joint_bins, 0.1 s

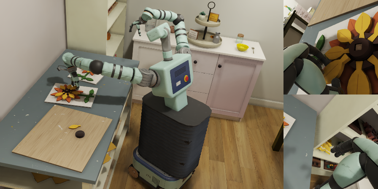R joints 147 68 -82 107 -118 108 -144, 516 -111 299, 0 0 -100, 100 0 0, 81, tips 13 -10 103, 18 89 104, 3 90 105. L joints 111 74 -107 62 -128 148 -64, 536 465 33, -1 0 -100, 99 -17 -1, 17, tips 14 -20 91, 14 -61 91, 5 -37 57. Torso joints 101. Base. Camera -817 1557 1173, 49 -67 -56, -77 -63 10

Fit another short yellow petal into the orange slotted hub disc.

128 128 128 128 128 128 128 255 128 128 128 128 128 128 128 128 128 128 128 128 128 128 128 128 42 128 128 128 128 128 128 128 128 128 128 128 128 128
